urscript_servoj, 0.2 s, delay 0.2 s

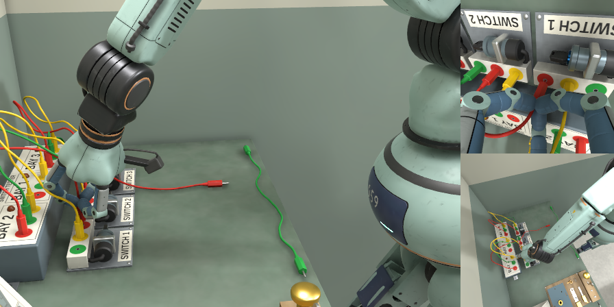R joints -10 39 97 -49 29 -9, 579 16 65, 32 -30 -90, 50 86 -11, 1, tips 0 -10 132, 6 2 130, -7 6 134. Torso joints 273. Base. Camera 455 749 483, -14 -90 -42, -99 15 0
servoj([-0.1718, 0.6781, 1.6892, -0.8593, 0.5124, -0.1649])
rq_move(253)
set_thumb([0.000, -0.010, 0.132])
set_index([0.006, 0.002, 0.130])
set_middle([-0.007, 0.006, 0.134])
set_torso([0.273])
set_base([0.000, 0.000, 0.0000])

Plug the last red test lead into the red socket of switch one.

servoj([-0.1705, 0.7006, 1.6831, -0.8749, 0.5016, -0.1464])
rq_move(255)
set_thumb([0.000, -0.001, 0.126])
set_index([-0.002, -0.002, 0.124])
set_middle([0.006, -0.004, 0.122])
set_base([0.000, 0.000, -0.0002])
